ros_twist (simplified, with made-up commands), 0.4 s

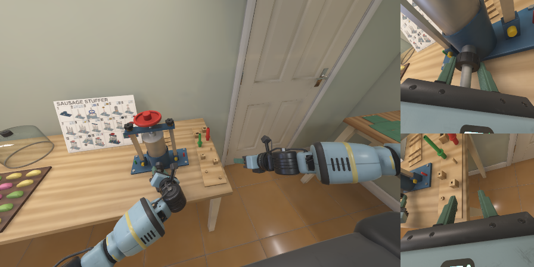R 525 -283 873, 67 28 -69, 14 -96 -26, 44. L 586 98 816, 87 34 -36, -1 -71 -70, 44. Base. Head -12 40. Camera 177 -18 1364, 75 -16 -64, -21 -98 0

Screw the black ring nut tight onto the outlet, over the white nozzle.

right_twist: {linear: {x: 0.000, y: 0.000, z: 0.000}, angular: {x: 0.00, y: 0.00, z: 0.00}}
right_gripper: {position: 0.044}
left_twist: {linear: {x: 0.000, y: 0.000, z: 0.000}, angular: {x: 0.70, y: 0.00, z: -0.01}}
left_gripper: {position: 0.038}
cmd_vel: {linear: {x: 0.000, y: 0.000}, angular: {z: 0.000}}
head: {pan: 0.00, tilt: 0.00}
